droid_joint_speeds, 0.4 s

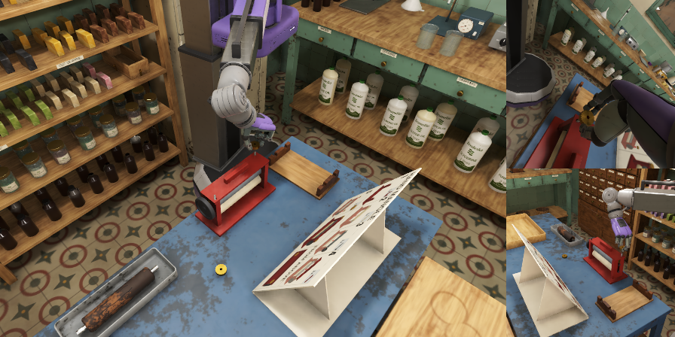R joints 65 87 200 24 -113 -134, 355 -511 174, -1 -3 -100, 27 96 -4, 23, tips 14 26 122, 24 63 123, 6 63 123, -8 29 64, -17 31 56. Torso joints 693. Base. Camera 737 -1162 852, -35 60 -72, 85 53 2

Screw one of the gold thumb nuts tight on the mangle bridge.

[-0.03, -0.05, 0.009, -0.09, -0.02, -0.21, 0.92, 0.000, 0.000, 0.000, 0.000, 0.000, 0.000, 0.000, 0.000, 0.000, 0.000, 0.000, 0.000, 0.000, 0.000, 0.000, 0.000, 0.000, 0.000, 0.000]
